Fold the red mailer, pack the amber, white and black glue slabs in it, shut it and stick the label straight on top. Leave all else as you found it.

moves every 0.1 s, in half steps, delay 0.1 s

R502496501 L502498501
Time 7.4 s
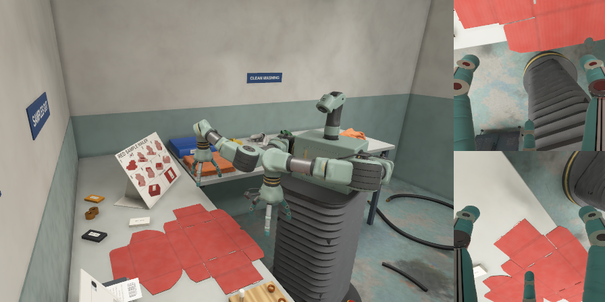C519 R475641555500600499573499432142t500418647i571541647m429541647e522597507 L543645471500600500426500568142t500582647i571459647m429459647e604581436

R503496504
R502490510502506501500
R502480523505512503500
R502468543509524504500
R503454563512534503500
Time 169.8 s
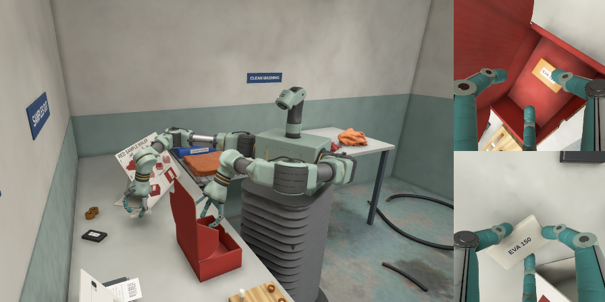C519 R407659507478597495434489574049t500465646i523514645m471517646e437598578 L481644470456586475497526597070t500543646i537478646m462479646e549582429

hold
hold
R519454502499498502500 L541496475504496497500
R534412503t500515496i491493496m514485494 L579494451507494494500e562504443
R550378502498496504500 L611492429508492493500e592504422
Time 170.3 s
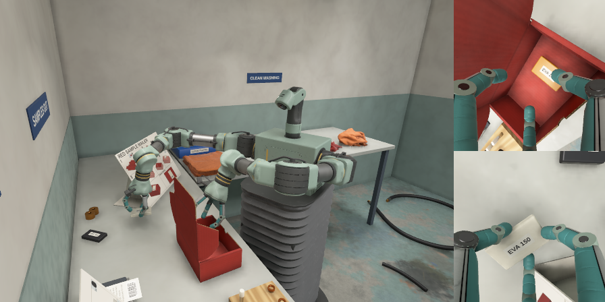C519 R407656507478597495433489574049t500464646i523514645m470516646e437597578 L483644468457587476496525597070t500543646i537478646m462479646e550582428

R560372500 L622492425508492493500
R568374497501496503500 L621492423508492493500
R571380494501496503500 L618492424509492491500
R579386489499496502500i493494496 L618492425509492491500
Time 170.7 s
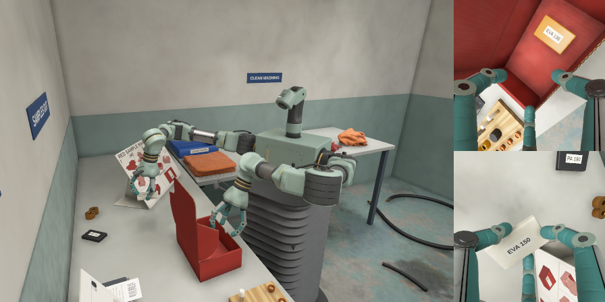C519 R417635506476597494432488572049t500464646i523513645m469516646e438589579 L503643455462590478492520598070t500543646i537478646m462479646e567582415

R585392485499496502500 L619492426507492490500
R595398481499496502500 L620494424507492490500
R603408478500494504500 L620494424507492490500
R614422475500494504500 L620494424509492491500
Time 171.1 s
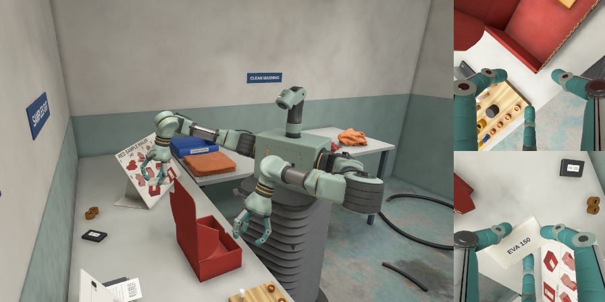C519 R431618504475596492430488571049t500464646i523513644m470516646e439580576 L523642443467593481489516598070t500543646i537478646m462479646e589581406

R620436471498492504500 L620492424509492491500
R623448465498492504500 L620492424509490491500
R625458460498492504500 L620494424509492491500
R626466454498492504500 L620494424509492491500
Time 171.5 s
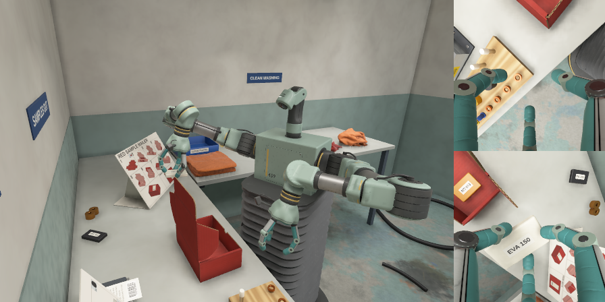C519 R451608498473596490427486567049t500464646i523513644m470516646e441571568 L543642430473595484485512598070t500543646i537478646m462479646e615583403

R627474448497492505500 L618494424506492492500
R625486442497492505500i494495497m515485493 L618492424506490492500
R622498439497492505500 L613494430506492492500
R618514434498492504500 L581494452505494494500
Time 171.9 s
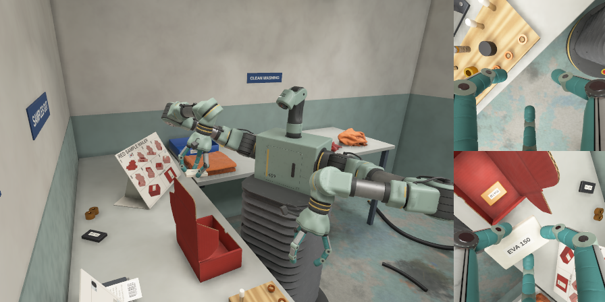C519 R472604489470595488425484564049t500464646i523513644m470516646e444563550 L563641417478597487481509598070t500543646i537478646m462479646e641586407

R611526431498490504500 L542496476
R598542425497490505500e546514362
R583556420497490505500
R560574416497490505500
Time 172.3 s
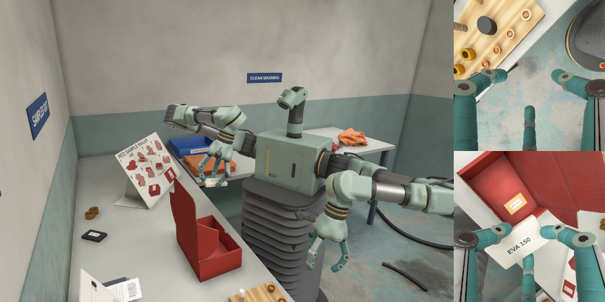C519 R490609477467593486422482560049t500464646i523513644m470516646e451561528 L571641412480597489479507598070t500543646i537478646m462479646e652588411

R540588415496490505500
R518600420496490505500
R501608428496492503500
R483612434498492504500e501586456
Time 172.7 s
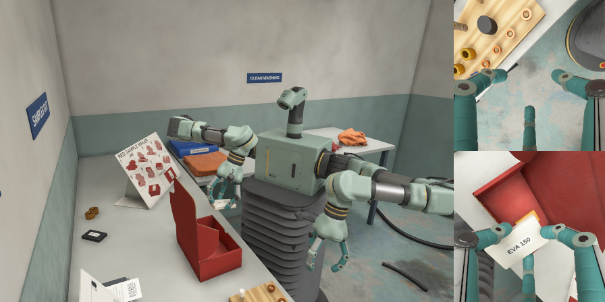C519 R496624462465592483420481556049t500464646i523513644m470516646e457569510 L571641412480597489479507598070t500543646i537478646m462479646e652588411

R474608443498492504500i495496498
R476576462
hold
R495510496
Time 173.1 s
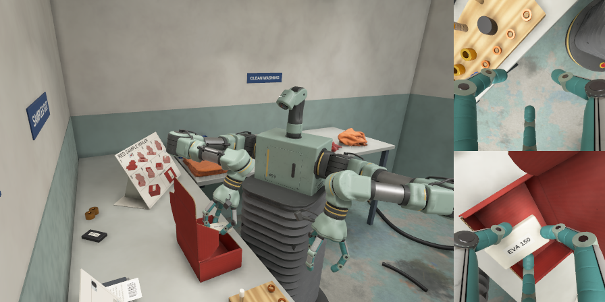C519 R493640452464592481418479554049t500464646i523513645m470516646e457582504 L570641412480597489479507598070t500543646i537478646m462479646e652587411

hold
hold
hold
hold
Ri496496498m515484493
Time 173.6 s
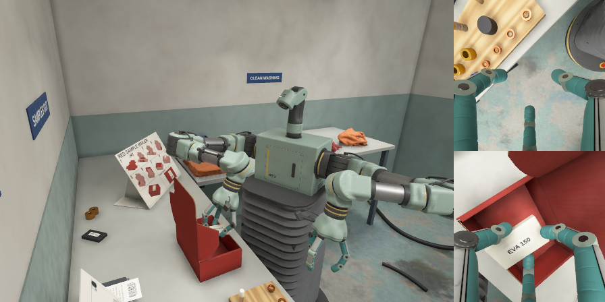C519 R493641452464591481418479553049t500464646i523513645m470516646e457583504 L570641412480597489479507598070t500543646i537478646m462479646e652587411

R497496505 L498496504
hold
hold
L498498504
hold
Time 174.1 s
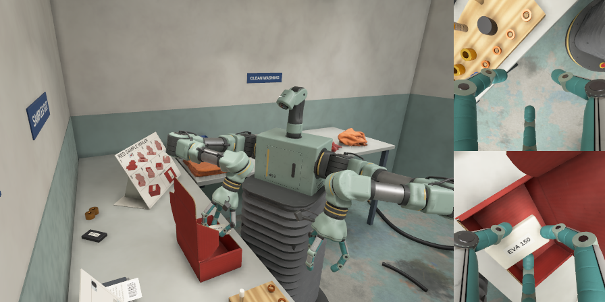C519 R492641452464591481418479553049t500464646i523513645m470516646e456583504 L570641412480597489479507598070t500543646i537478646m462479646e652587411

L498498504
hold
R497514501
R494544499
R491574496
R487590494
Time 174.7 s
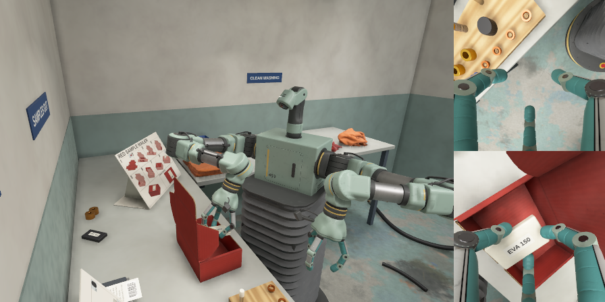C519 R492643452464591481418479553049t500464646i523513645m470516646e456585504 L570641412480597489479507598070t500543646i537478646m462479646e651587411

R489586495498502499500e499554493
R490574498e500538496
R492558498e498530499
R494548499e502534496
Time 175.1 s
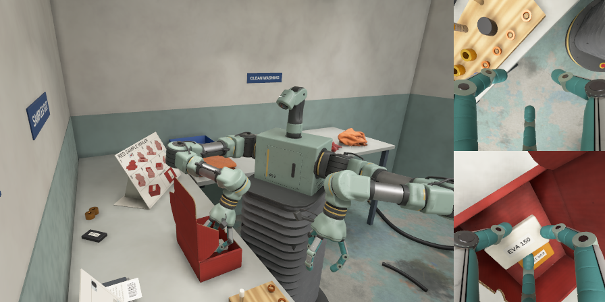C519 R490658450464591481419480554049t500464646i523513645m470516646e455593503 L570641412480597489479507598070t500543646i537478646m462479646e651587411

R494542499e502530496
R494540499e502518496 Le498494499
R496534500t500507498i498498499m508492497e505508494
R496522503t500499500i499500500m501500500 Le496506498
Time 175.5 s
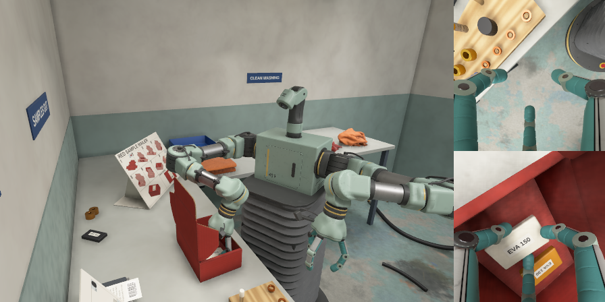C519 R489666450464591481419480554049t500464646i523513645m470516646e455598503 L570641412480597489479507598070t500543646i537478646m462479646e651587411

Rt500498500i502502500m499500500
Rt500497500i504503501m497501500
Rt500497500i505503501m496501500
Rt500493500i511507501m493503500
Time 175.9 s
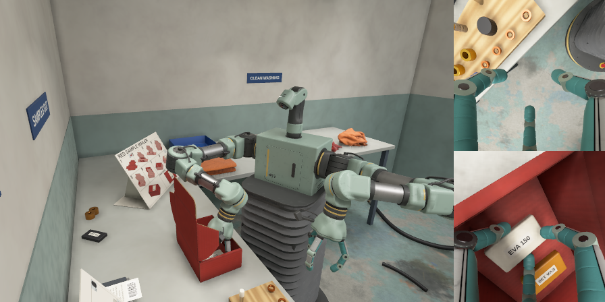C519 R488669450464591480419480554052t500462646i524513644m468518646e455598503 L570641412480597489479507598070t500543646i537478646m462479646e651587411

Rt500491500i511507501m494504500
Rt500491500i510506501
Rt500492500m496503500
Rt500494501i503502501m497502501
